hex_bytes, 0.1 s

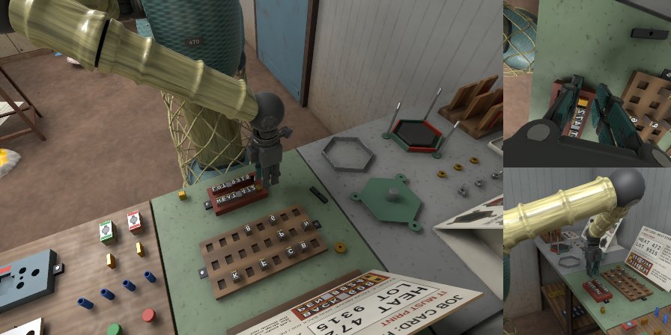R 6 610 483, 0 100 -1, 38 0 -92, 27. Base. Camera 1529, -5 76 65, 100 6 0

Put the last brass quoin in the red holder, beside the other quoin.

7937C87B17F8804752C1A800800800
